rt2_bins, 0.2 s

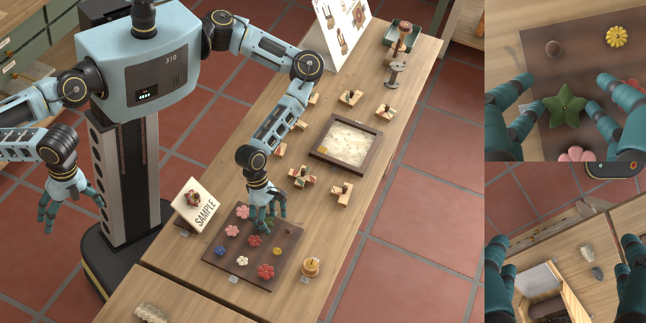R 353 -387 327, 0 0 -100, 0 100 0, 112, tips 19 -66 131, 19 66 131, -19 66 131, -19 -66 131. L 487 143 40, 42 11 -90, 25 -97 0, 64, tips 19 40 131, 19 -40 131, -19 -31 134, -19 31 134. Base. Camera 1248 -692 1508, -50 46 -74, 61 79 8

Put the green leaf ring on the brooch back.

0 128 128 128 128 128 128 0 128 128 128 128 128 128 128 128 128 128 128 128 137 129 149 128 128 128 108 128 128 128 128 128 128 128 128 128 128 128 128 128 128 128
